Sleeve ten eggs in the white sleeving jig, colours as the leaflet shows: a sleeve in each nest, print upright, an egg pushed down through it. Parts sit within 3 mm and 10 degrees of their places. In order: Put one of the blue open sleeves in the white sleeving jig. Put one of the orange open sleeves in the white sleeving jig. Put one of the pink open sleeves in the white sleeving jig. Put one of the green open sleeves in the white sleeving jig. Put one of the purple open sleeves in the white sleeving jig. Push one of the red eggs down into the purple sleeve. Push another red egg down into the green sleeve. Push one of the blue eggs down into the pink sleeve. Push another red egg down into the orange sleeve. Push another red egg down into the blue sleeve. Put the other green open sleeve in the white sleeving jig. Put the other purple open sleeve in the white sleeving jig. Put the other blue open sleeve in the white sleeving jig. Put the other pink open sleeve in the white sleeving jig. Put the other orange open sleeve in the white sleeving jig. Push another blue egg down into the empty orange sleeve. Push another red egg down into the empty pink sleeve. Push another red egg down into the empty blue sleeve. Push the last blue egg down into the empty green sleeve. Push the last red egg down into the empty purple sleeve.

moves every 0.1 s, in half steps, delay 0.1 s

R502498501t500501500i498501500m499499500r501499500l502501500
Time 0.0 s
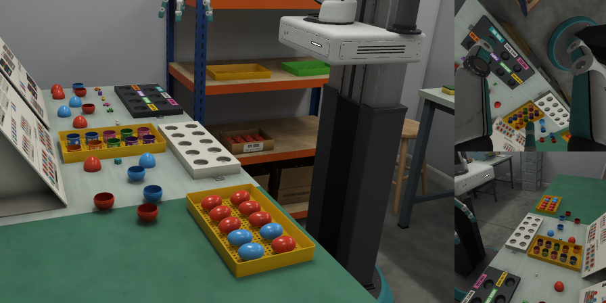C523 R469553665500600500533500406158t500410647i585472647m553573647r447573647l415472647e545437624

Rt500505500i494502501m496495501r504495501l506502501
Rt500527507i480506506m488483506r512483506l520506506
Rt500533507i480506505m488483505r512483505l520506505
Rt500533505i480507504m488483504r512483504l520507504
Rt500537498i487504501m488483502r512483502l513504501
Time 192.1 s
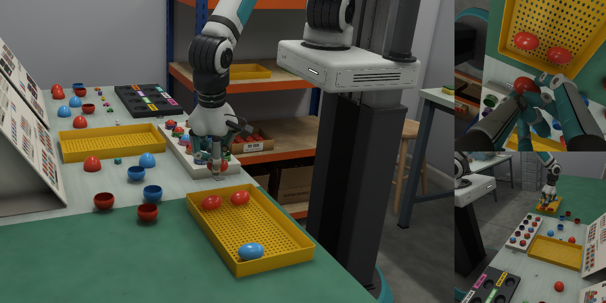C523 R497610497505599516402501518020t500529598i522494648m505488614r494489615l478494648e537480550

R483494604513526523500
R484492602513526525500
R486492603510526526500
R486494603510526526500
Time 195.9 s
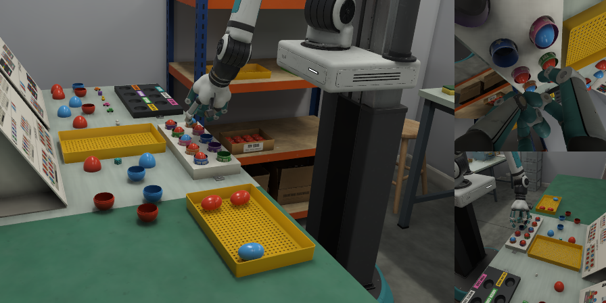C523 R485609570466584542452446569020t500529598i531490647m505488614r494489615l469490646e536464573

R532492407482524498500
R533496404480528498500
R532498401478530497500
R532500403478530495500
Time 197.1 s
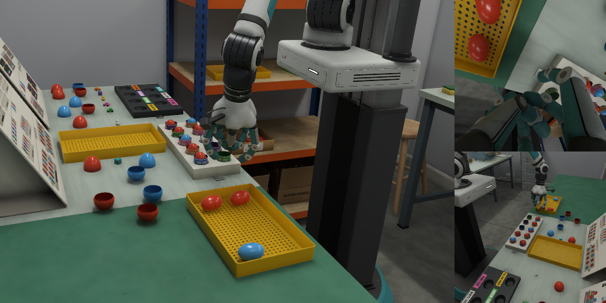C523 R506610505495598518508482598020t500529598i531490647m505488614r494489615l469490646e544472555

R527510418489524494500
R520514437491518495500
R517518455495512496500
R509512478497506497500
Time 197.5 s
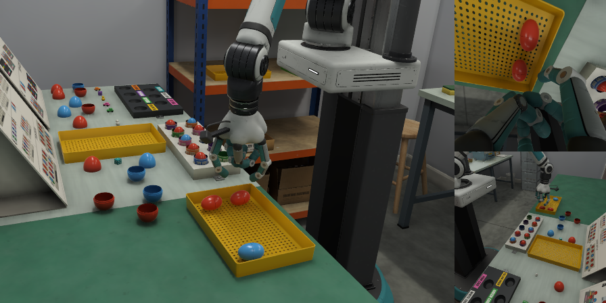C523 R512613489502599513523487596020t500529598i531490647m505488614r494489615l469490646e544479547

hold
hold
hold
R499510502
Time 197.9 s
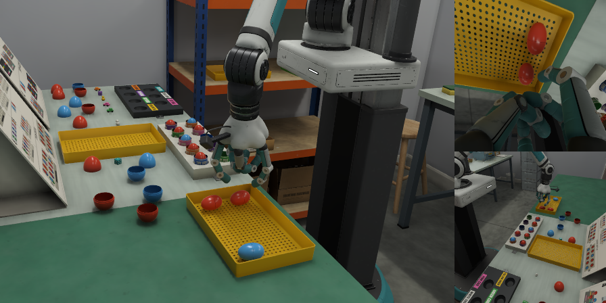C523 R513614487503599512525488596020t500529598i531490647m505488614r494489615l469490646e544481546

R499524502500498500500
R501532503500496500500
R501532503
R501528503
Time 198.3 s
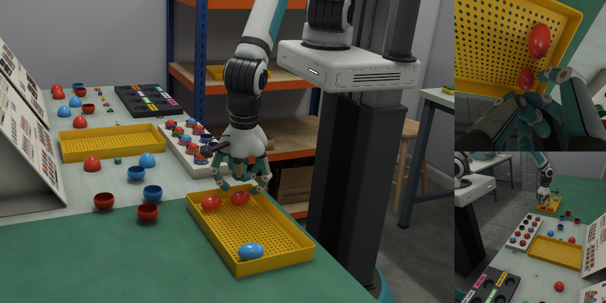C523 R513620487503599512523488597020t500529598i531490647m505488614r494489615l469490646e543484544

R501522504
R501514503
R501508503
hold
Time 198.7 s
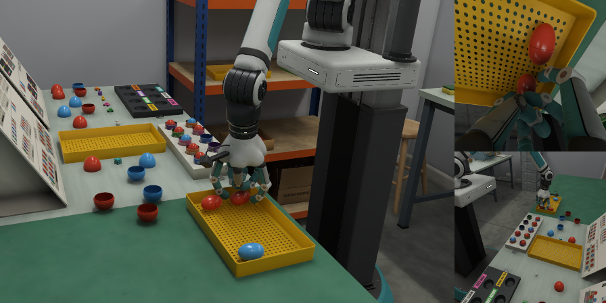C523 R513625487503599512523488597020t500529598i531490647m505488614r494489615l469490646e542487542

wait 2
Ri491503501l508503501
hold
Ri491503500l509503500
Ri493502499l507502499
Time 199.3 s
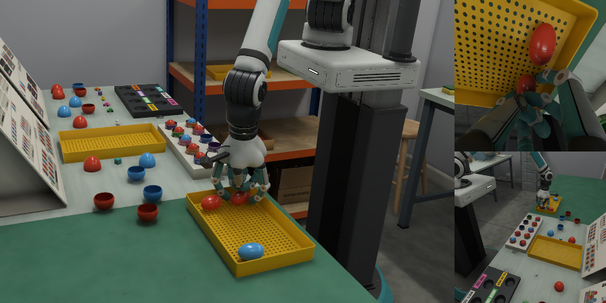C523 R513625487503599512523488597020t500529598i526491648m505488614r494489615l474492648e542487542

Ri491503497l509502498
Ri487504496l513502497
Ri485504494l514502495
Ri484503493l517501493
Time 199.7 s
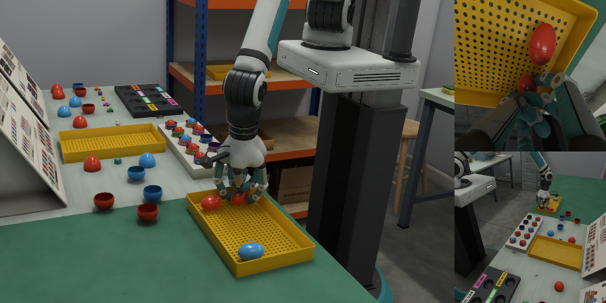C523 R513625487503599512523488597020t500529598i523493648m505488614r494489615l477494649e542487542

Ri482503491l519500491
Ri481501491l519499491
hold
hold
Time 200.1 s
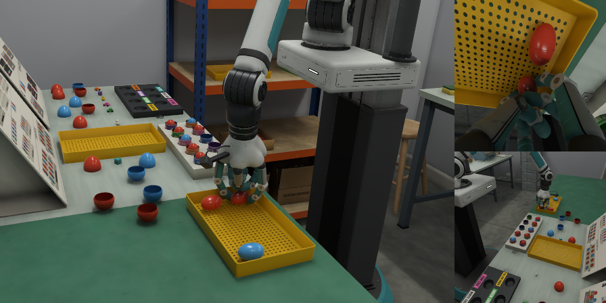C523 R513625487503599512523488597020t500529598i523494648m505488614r494489615l477494649e542487542

R501480503
R501460504498500499500
R497446516494496498500
R491442535491492495500
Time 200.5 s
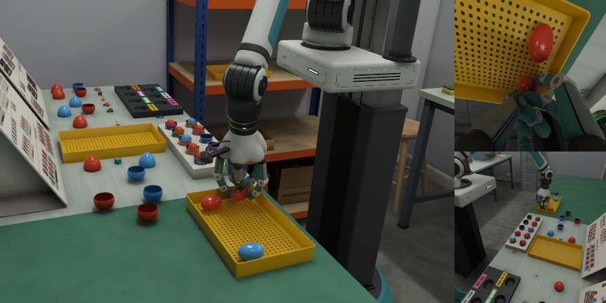C523 R513621487503599511523488597020t500529598i522493648m505488614r494489615l477493649e542485543

R480454563483486493500
R475472584478480491500
R473482588478480491500
R477488579478480491500
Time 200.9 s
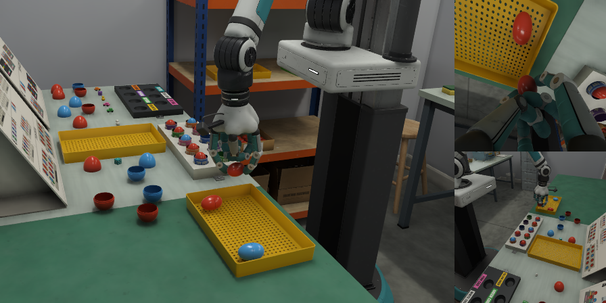C523 R509612499507600500512499599020t500529598i522493648m505488614r494489615l477493649e541473556

R480494569477480493500
R481496565479482493500
R482496561479484493500
R483496560478482495500
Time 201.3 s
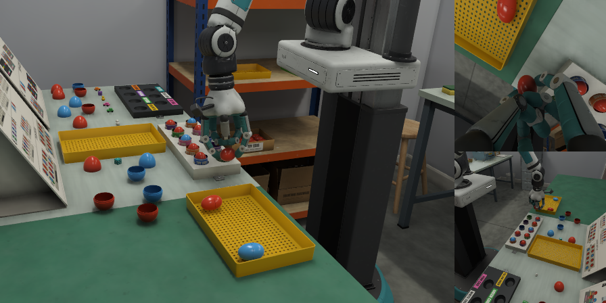C523 R504610514514598485499515599020t500529598i522493648m505488614r494489615l477493649e537467568

R484496562478482497500
R482496561478482497500
R481496565476482496500
R480498569475482498500
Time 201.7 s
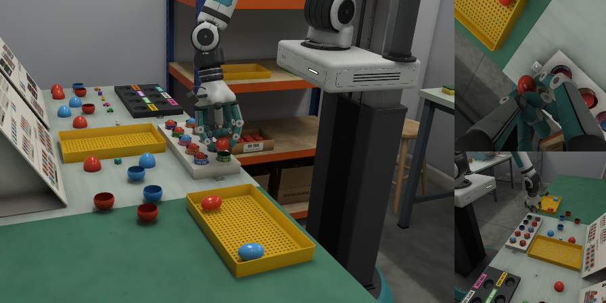C523 R500609526520594471487532594020t500529598i522493648m505488614r494489615l477493649e532465577

R478498575473480500500
R478500579471480499500
R477500577473482500500
R479500571477484501500
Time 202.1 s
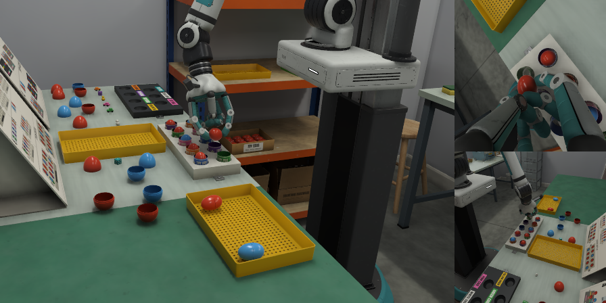C523 R495609542527586456475550583020t500529598i522493648m505488614r494489615l477493649e524466588

R481502565479486501500
R483506560481488500500
R486510550485492499500
R489512541489494501500
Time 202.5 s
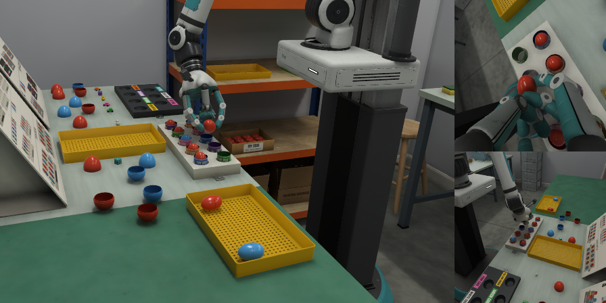C523 R491610556531578445467563570020t500529598i522493648m505488614r494489615l477493649e517470598

R493518527493496502500
R497522516496496501500
R499522508
R501518503
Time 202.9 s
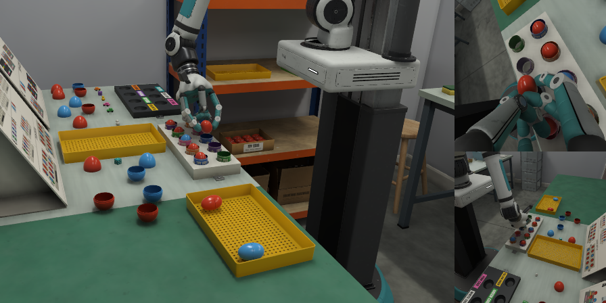C523 R489614562533574442464567565020t500529598i522493648m505488614r494489615l477493649e511475602

R502510501
hold
hold
hold
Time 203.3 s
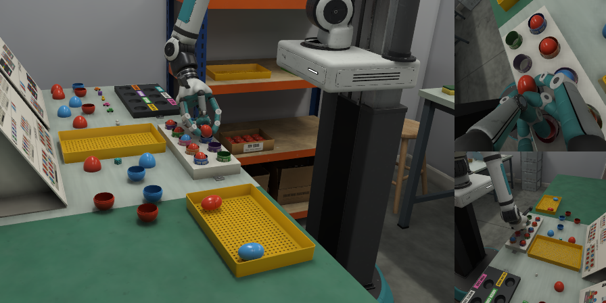C523 R489616562533574442464567565020t500529598i522493648m505488614r494489615l477493649e509477602

Ri507498500l493498500
Ri509497500l491497500
Ri508497499l492497499
Ri508497500l492497500
Ri503499499l498499499
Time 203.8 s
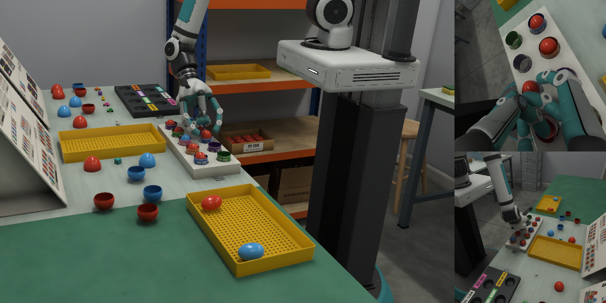C523 R489616562533574442464567565020t500529598i529491648m505488614r494489615l471491648e509477602

Ri500500499
hold
Rl501500499
hold
hold
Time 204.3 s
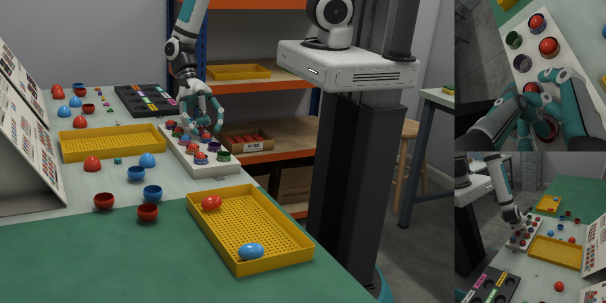C523 R489616562533574442464567565020t500529598i531490647m505488614r494489615l469490647e509477602

R504486489499498502500
R507476473500496506500
R512474451499492508500
R516480432499488508500
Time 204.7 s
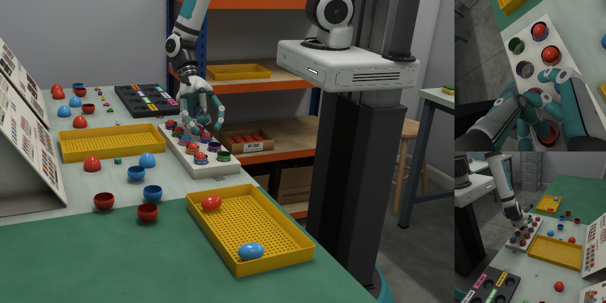C523 R490613558532575442461566564020t500529598i531490647m505488614r494489615l469490647e512475600

R517486415500486513500
R520490406501482515500
R522492400501480515500
R520496399499478516500
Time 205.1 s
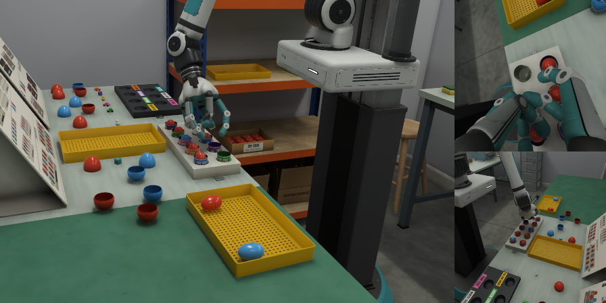C523 R493611539532579447447561559020t500529598i531490647m505488614r494489615l469490647e517471589

R520498399499478516500
R522498400499478516500
R522496400501476517500
R521496402501474517500
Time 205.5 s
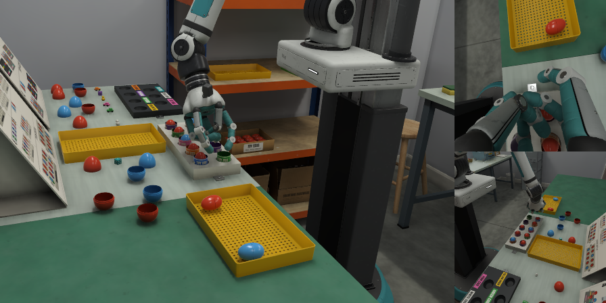C523 R498611516531583453431553549020t500529598i531490647m505488614r494489615l469490647e523472576

R519496401501474517500
R519498401499474515500
R520498399499474515500
R522496400501472515500
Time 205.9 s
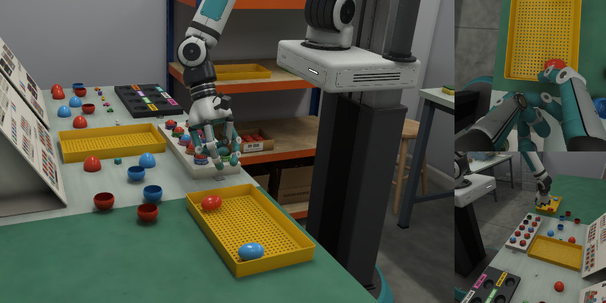C523 R502611494530587460417544534020t500529598i531490647m505488614r494489615l469490647e528475564

R522496400501472515500
R520498399500474513500
R520498399500476513500
R521498402501476511500
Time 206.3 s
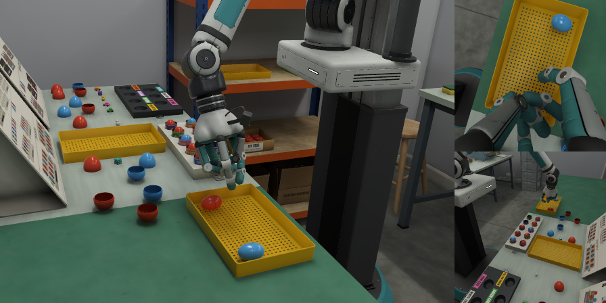C523 R506611471528590468407534516020t500529598i531490647m505488614r494489615l469490647e532482552

R522498400501476511500
R521500402501476509500
R520502408499480508500
R516506419500484506500
